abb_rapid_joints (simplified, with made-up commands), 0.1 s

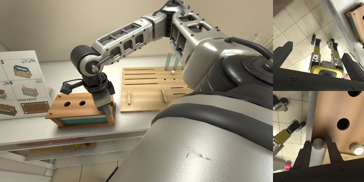R joints 95 48 -102 129 -92 82 12, 330 -156 978, -1 -1 -100, 93 -38 0, 33. L joints 145 40 -112 101 133 -98 56, 365 171 1254, 0 0 -100, 0 -100 0, 110. Torso joints 461. Base. Head -49 48. Camera 92 -59 1332, 44 -51 -74, -76 -65 0
T_ROB_R: MoveAbsJ [95.4,48.3,-102.2,128.6,-92.1,82.0,12.1], v10, fine, tool0;
T_ROB_R: g_MoveTo 33.4;
T_ROB_L: MoveAbsJ [144.9,39.6,-112.0,100.7,132.6,-98.3,56.1], v10, fine, tool0;
T_ROB_L: g_MoveTo 110.0;
Set_torso [460.8];
Set_base [0.0,0.0,0.0];
Set_head [-49.2,48.1];

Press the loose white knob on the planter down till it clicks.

T_ROB_R: MoveAbsJ [95.6,48.3,-102.0,128.6,-91.7,82.2,12.0], v10, fine, tool0;
